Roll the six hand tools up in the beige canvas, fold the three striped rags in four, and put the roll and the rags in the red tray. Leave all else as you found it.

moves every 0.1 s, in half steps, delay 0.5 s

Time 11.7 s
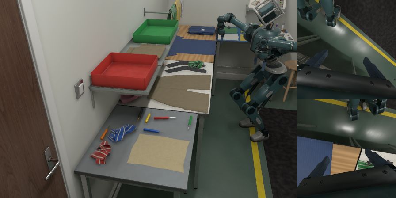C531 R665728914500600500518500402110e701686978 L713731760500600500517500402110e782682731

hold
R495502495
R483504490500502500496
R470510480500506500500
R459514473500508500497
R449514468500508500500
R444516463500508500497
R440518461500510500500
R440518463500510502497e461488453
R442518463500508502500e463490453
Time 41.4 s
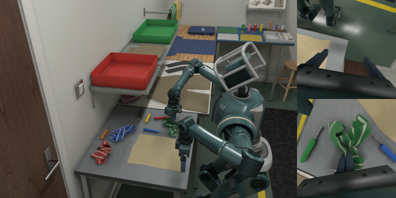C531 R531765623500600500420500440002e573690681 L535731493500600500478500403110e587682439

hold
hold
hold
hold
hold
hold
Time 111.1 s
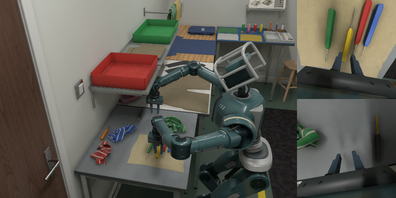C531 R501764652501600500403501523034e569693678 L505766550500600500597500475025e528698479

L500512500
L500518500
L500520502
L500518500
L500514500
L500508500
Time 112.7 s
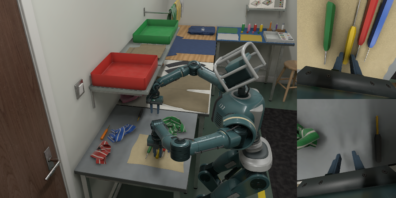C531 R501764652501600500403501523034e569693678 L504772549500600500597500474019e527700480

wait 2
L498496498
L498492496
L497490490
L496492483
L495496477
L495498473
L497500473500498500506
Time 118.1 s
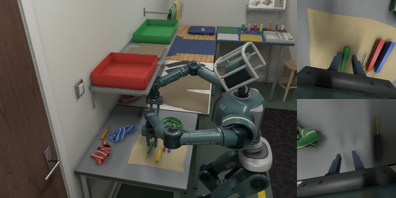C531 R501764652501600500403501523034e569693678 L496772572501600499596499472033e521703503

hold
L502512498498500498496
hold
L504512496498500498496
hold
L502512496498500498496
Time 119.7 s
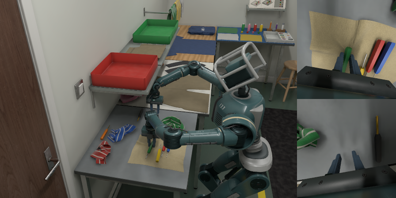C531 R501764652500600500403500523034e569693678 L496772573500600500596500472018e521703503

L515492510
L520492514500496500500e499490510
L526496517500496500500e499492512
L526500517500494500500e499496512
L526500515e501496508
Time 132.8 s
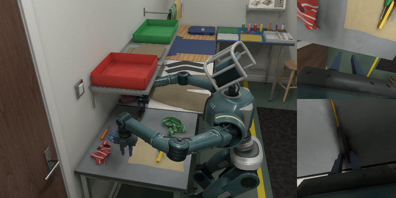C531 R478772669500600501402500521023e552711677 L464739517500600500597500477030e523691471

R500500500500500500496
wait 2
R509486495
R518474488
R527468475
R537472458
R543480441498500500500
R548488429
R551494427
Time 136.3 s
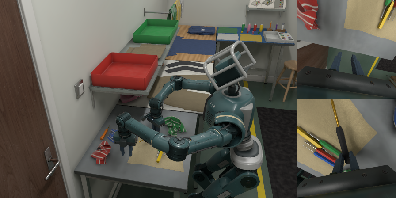C531 R502759584500600499440500580018e537706650 L464739517500600500597500477030e523691471

R500496486500522500500
hold
R500500500
hold
R500500498500502500500
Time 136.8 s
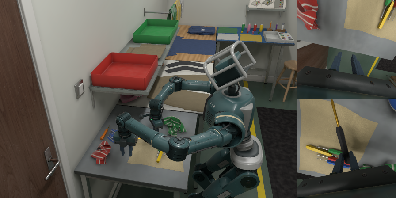C531 R501756577500600500472500596018e535705644 L464739517500600500597500477030e523691471

R499496488500516500500
R499492478500530500500
R499492474500536500500
R499494476500536500500
R499498478500536500500
R496500481498538500500
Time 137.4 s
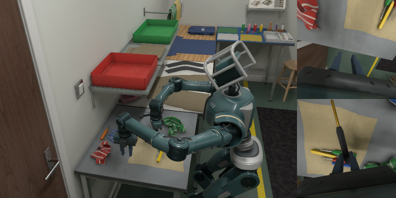C531 R501756575500600500482500598018e535704642 L464739517500600500597500477030e523691471

R496502481498538500500
R496502481500536500500
R498504482500536500500
R498502482500538500500
R498502484500536500500
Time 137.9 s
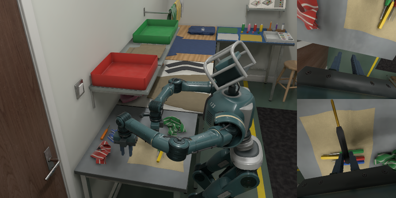C531 R501754568500600500514500599018e534703636 L464739517500600500597500477030e523691471

R496502481500536500500
R496502481500538500500
R498502482500538500500
R498502482500536500500
R496502481500536500500
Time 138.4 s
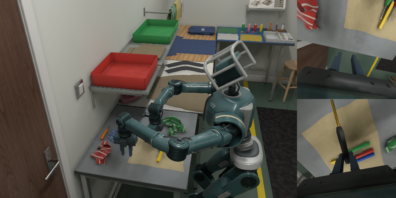C531 R500755563500600499549501587018e533704631 L464739517500600500597500477030e523691471

R496504481500538500500
R496504481500538500500
R498502482500536500500
R498502482500536500500
R496506481500538500500
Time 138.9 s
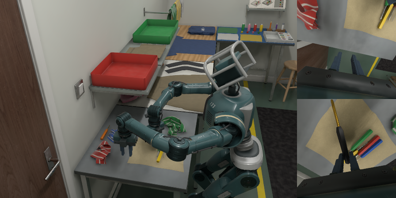C531 R499755558500600500576501565018e533704625 L464739517500600500597500477030e523691471

R496508481498538500500
R496510479498536500500
R494512479500536500500
R494512479500538500500
R496512481500536500500
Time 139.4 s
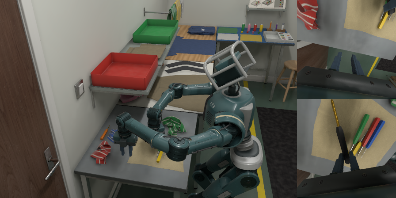C531 R498756553500600500594500534018e533704619 L464739517500600500597500477030e523691471

R496514483500534500500
R496516485500528500500
R497520490500518500500
R499524494500508500500
R500516498
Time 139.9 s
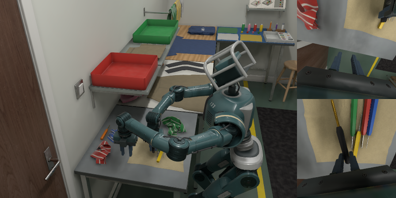C531 R497759548500600499600500499018e534705613 L464739517500600500597500477030e523691471

R500506500
hold
hold
R500506500
R502514500
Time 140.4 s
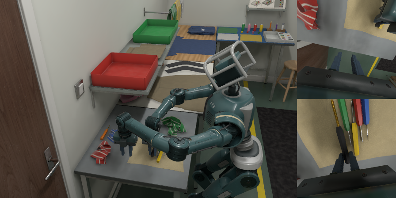C531 R496764544500600500597500477018e535708608 L464739517500600500597500477030e523691471

R502522500
R502524502
R502520502
R502516500
hold
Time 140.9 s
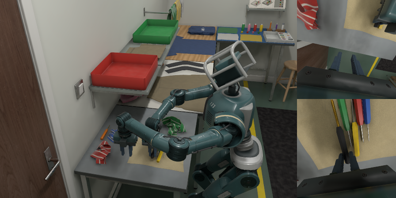C531 R496766544500600500597500477018e535709608 L464739517500600500597500477030e523691471

hold
hold
R500500500500500500510
R500500500500500500505
hold
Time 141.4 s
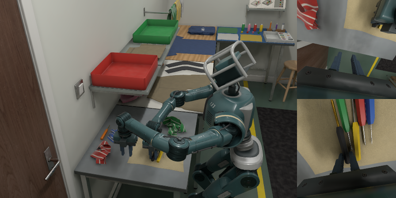C531 R497772544500600500597500477018e535711609 L464739517500600500597500477030e523691471

hold
hold
hold
hold
hold
hold
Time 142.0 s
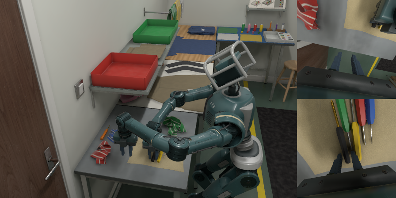C531 R497772544500600500597500477028e535712609 L464739517500600500597500477030e523691471

hold
R500484500
R500466502
R503454506500494500500
R507452513500486500500
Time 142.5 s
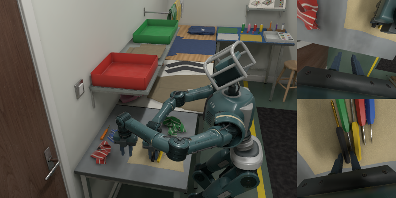C531 R497772544500600500597500477023e535712609 L464739517500600500597500477030e523691471

R513464524500476500500
R518478532500468500500
R520484535500466500500
R522484537500464500500
R522486537500462500500
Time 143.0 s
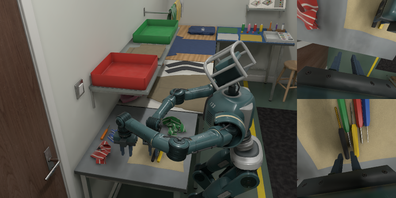C531 R497764545500600499598500480023e535708610 L464739517500600500597500477030e523691471

R522488535502464498500
R522488535502464498500
R520486535500464500500
R520486537500466500500
R520486537500464500500
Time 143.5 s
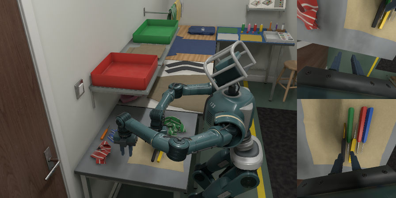C531 R502758554499600499599501511023e533705622 L464739517500600501597500477030e523691471

R522486535500464500500
R522486535500464500500
R520486535502464498500
R520486535502464498500
R522486535500464500500
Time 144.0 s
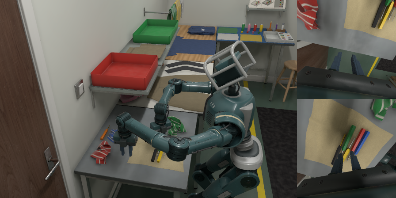C531 R508754564500600499590501544023e533703633 L464739517500600501597500477030e523691471

R522486537500466500500
R524488539500466500500
R525490541500464500503
R529492548500464500500
R528494550500464500500
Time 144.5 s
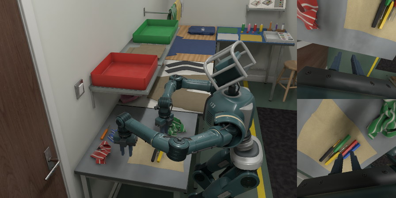C531 R514750573500600500569500573023e535701644 L464739517500600501597500477030e523691471

R530494552500464498500
R529494546502466498500
R517498528502480500500
R505500509500494500500
R500500500
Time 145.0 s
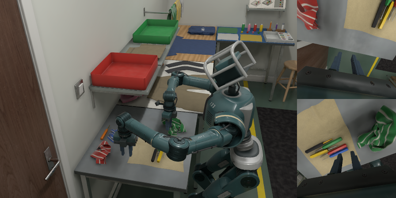C531 R522747585500600499540501591026e539701656 L464739517500600501597500477030e523691471

hold
R502500502500498500500
R514496522500484500500
R525494541500470500503
R528494550500466500500
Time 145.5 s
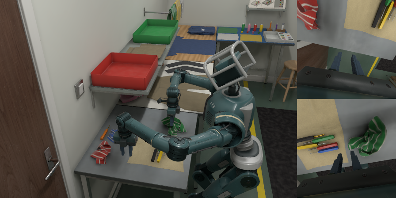C531 R526746593500600500522500598026e544701666 L464739517500600501597500477030e523691471

R530494550500464500500
R530494550500464500500
R530494550500464500500
R530494550502464500500
R528494550502464500503
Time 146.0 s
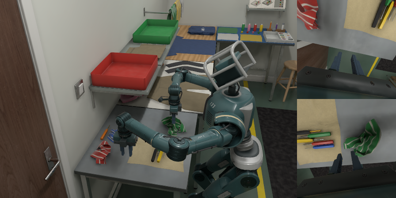C531 R530745599500600499507501600029e547701670 L464739517500600500597500477030e523691471

R530494550500464498500
R530494550500464498504
R530494550500464500500
R530494550500464500500
R528494550500464500500
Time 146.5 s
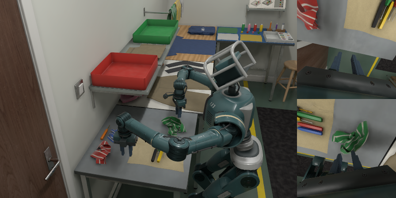C531 R538744613499600500472500596029e557702683 L464739517500600501597500477030e523691471

R528494550500464500500
R528494550502464500500
R530494550502464500504
R530494550500464500500
R530494550500464500500
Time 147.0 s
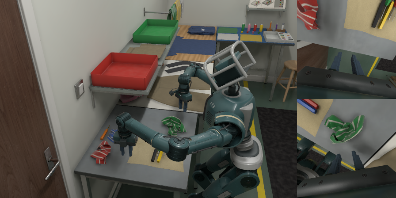C531 R547742627500600499441500581033e572703694 L464739517500600501597500477030e523691471

R530494550500464500500
R528492550500464498500
R527494545502466500500
R524496539502470500503
R519496530500476500500
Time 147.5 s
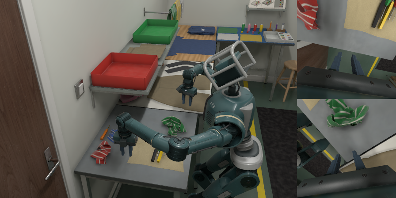C531 R555740640500600499417500556037e592704702 L464739517500600501597500477030e523691471

R514496522500484498500
R507498511
R502500504500498500500
hold
hold
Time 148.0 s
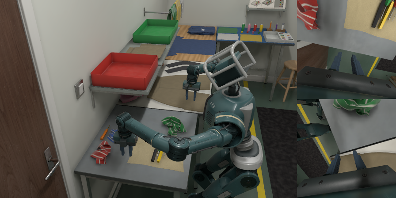C531 R563739653500600500404500529040e612704704 L464739517500600501597500477030e523691471

hold
hold
hold
hold
B502500500
